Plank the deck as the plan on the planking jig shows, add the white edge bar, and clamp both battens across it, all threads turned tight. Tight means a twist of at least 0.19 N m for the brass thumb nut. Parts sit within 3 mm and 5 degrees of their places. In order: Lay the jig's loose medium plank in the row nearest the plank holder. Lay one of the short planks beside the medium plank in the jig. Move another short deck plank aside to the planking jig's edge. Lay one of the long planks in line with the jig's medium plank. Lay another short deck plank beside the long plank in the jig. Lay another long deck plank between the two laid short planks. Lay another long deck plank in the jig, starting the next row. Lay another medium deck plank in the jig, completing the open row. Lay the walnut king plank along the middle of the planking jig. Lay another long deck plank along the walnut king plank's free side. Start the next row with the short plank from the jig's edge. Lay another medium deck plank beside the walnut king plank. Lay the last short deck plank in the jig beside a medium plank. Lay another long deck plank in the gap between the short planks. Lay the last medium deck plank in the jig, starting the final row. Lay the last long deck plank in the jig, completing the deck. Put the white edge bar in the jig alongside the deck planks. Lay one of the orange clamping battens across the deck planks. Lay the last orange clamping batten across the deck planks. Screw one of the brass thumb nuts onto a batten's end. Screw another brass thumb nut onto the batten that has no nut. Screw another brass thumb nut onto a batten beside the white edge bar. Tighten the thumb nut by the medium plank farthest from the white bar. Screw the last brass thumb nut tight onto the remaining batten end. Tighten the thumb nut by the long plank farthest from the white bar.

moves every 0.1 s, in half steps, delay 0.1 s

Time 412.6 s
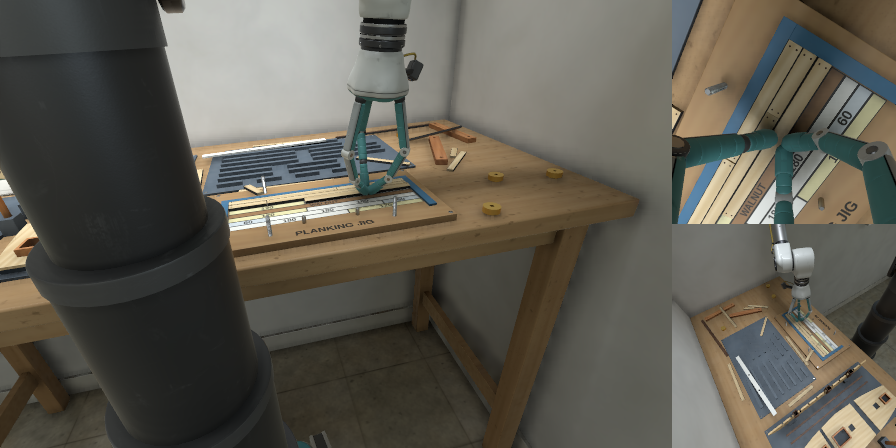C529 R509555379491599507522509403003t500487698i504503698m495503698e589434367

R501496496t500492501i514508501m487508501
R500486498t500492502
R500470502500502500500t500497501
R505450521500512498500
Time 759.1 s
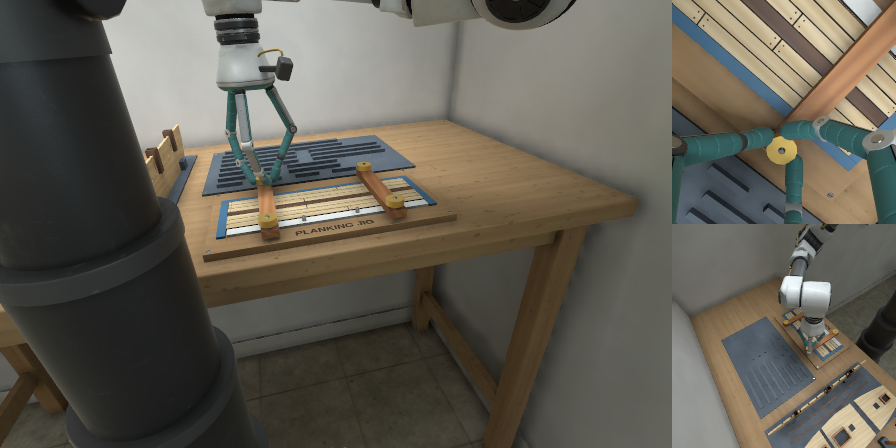C529 R465552386500600499409500459020t500483699i514496698m492516699e545485351

R498496502t500498500i500503500m497500500
Rt500498500i501503500m497500500
Rt500492500i508511500m491500500
Rt500494500i509513500m491498500
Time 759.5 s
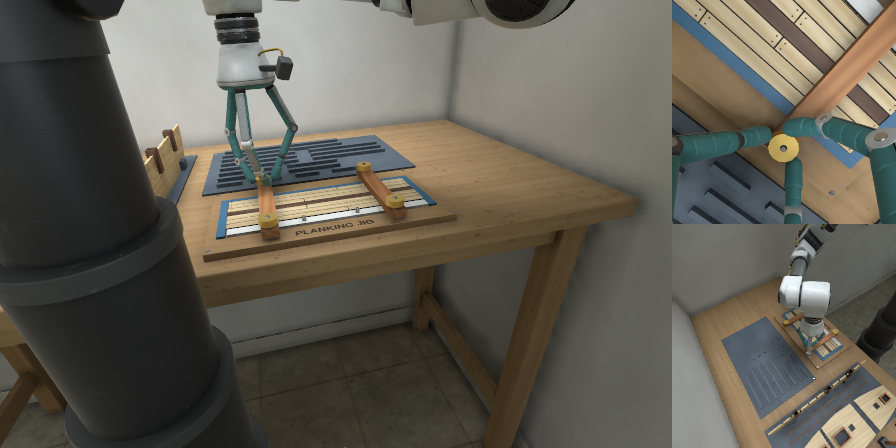C529 R465551387500600500409500459026t500480699i517498698m488516699e546485351

Rt500497500i506514501m493498500
Ri500507501m497498500
Ri498502501
hold
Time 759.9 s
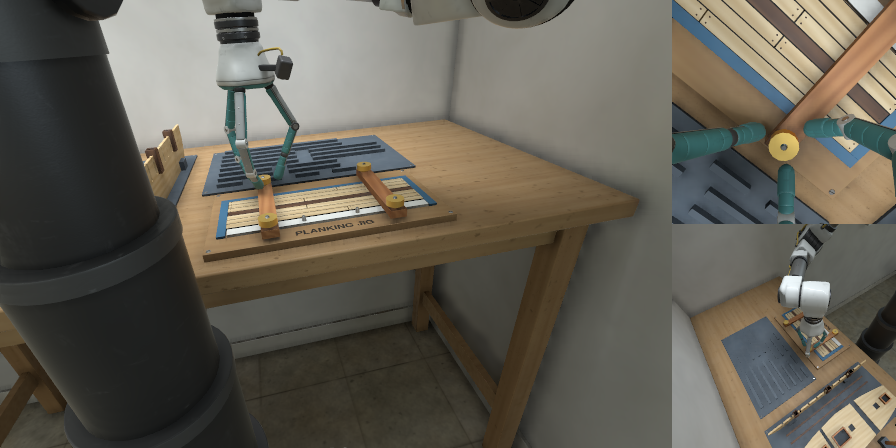C529 R465551387500600500409500459038t500475699i523513699m479513699e546485351

Rm499499500
R498488498t500493500i505503500m493503500
R500470498t500487500i510506500m489506500
R510446501t500485500i513508500m487507500
R527422508e539458525
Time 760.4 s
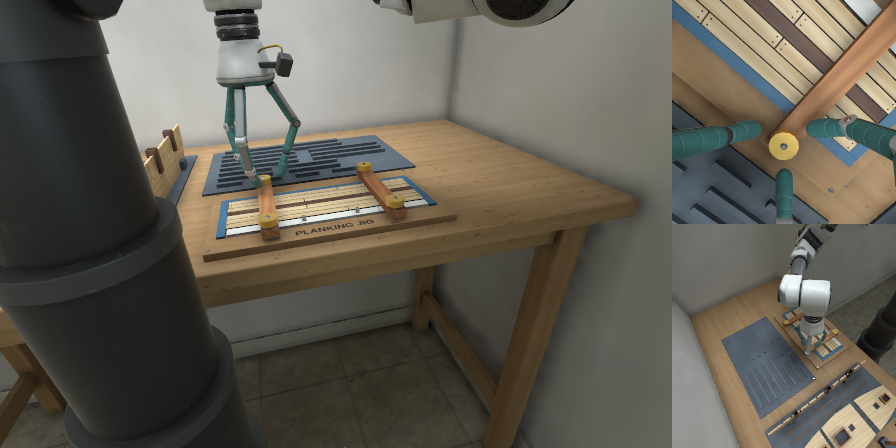C529 R465549387500600500409500459056t500465699i530517699m470517699e546484352

R556412516i504503500e565432529
R586414522e585424512
R613436528e597426483
R633464532
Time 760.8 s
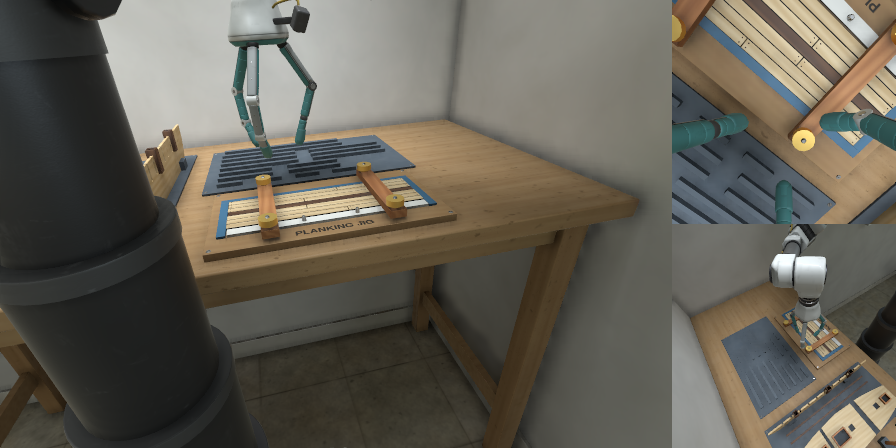C529 R476534390500600500409500459070t500459699i536521699m464520699e559473355

R643484536
R648494536
R648498536500500500500
R648498536
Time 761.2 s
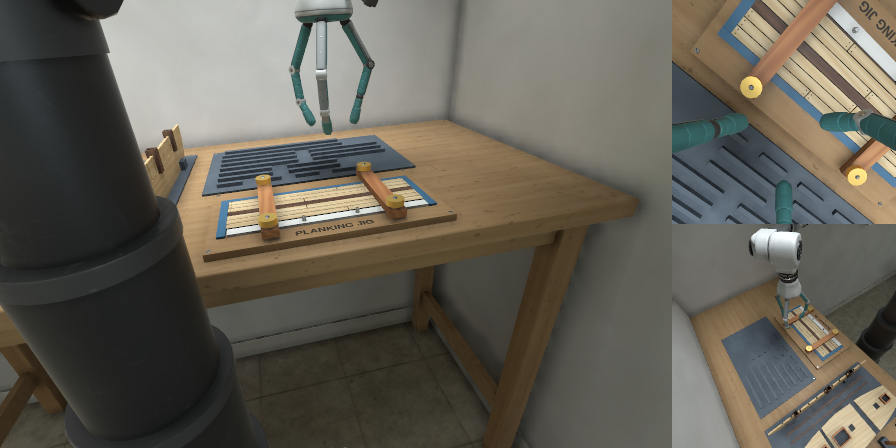C529 R502531397500600499409500459070t500459699i536521699m464520699e576461344

R646498538
R646496538
R637498535
R623496531
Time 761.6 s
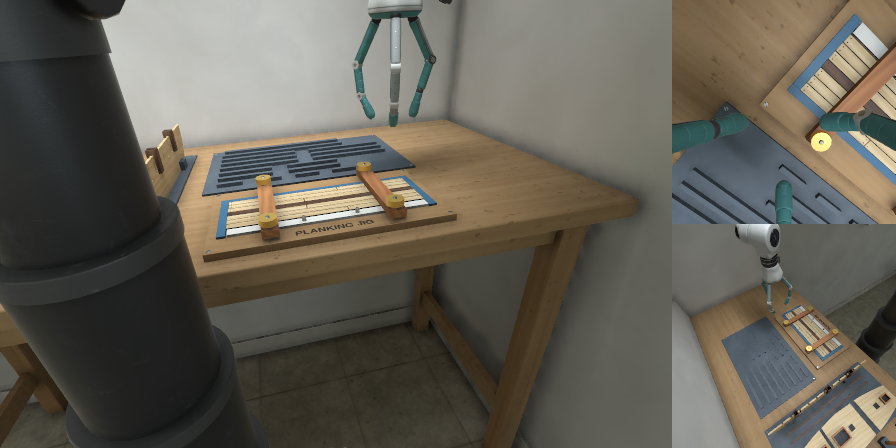C529 R528532404500600499409499459070t500459699i536521699m464520699e585451335

R598500523
R574502518
R547504510
R522502505
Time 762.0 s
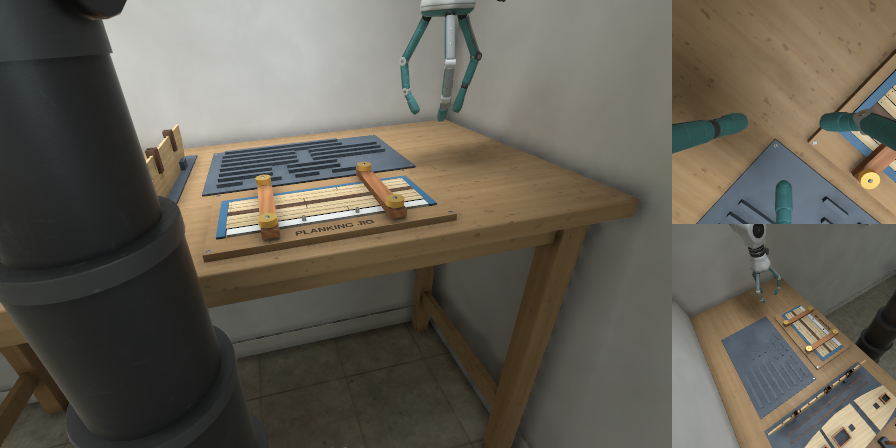C529 R545532409500600500409500459070t500459699i536521699m464520699e588447332

hold
hold
hold
hold
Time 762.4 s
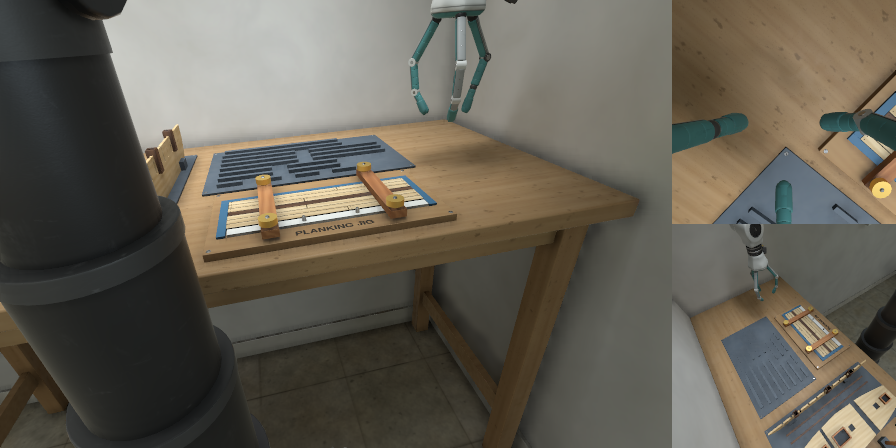C529 R547532409500600500409500459070t500459699i536521699m464520699e589447332

hold
hold
hold
hold
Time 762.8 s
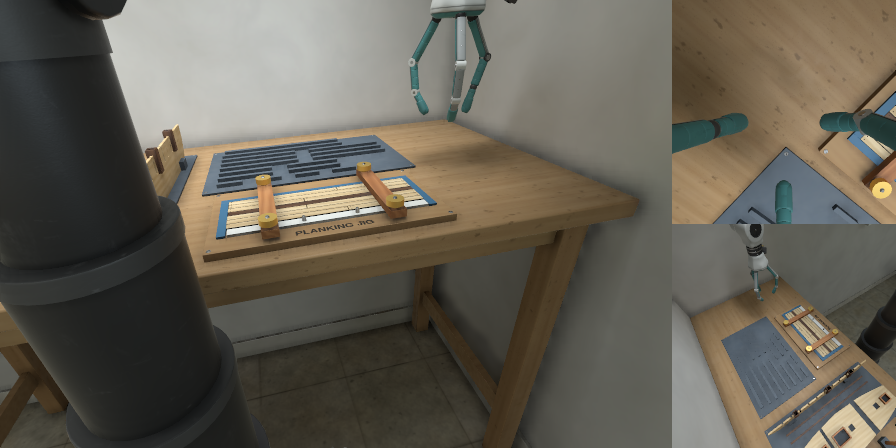C529 R547533409500600500409500459070t500459699i536521699m464520699e589447332

hold
hold
hold
hold
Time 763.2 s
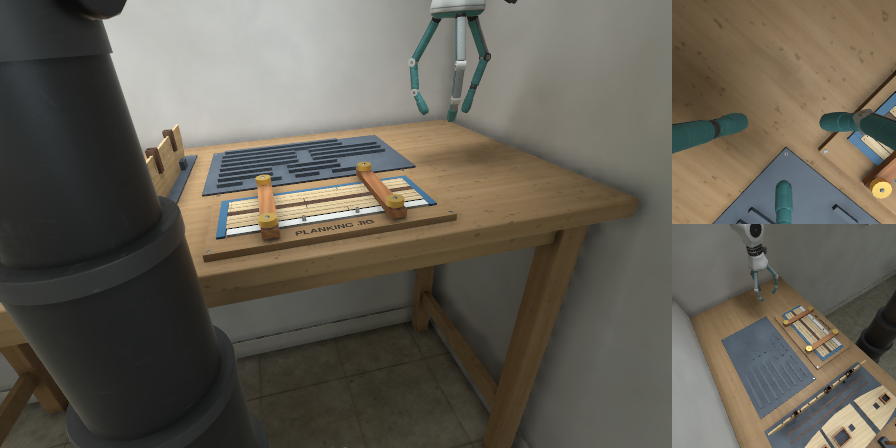C529 R547533409500600500409500459070t500459699i536521699m464520699e589447332

done
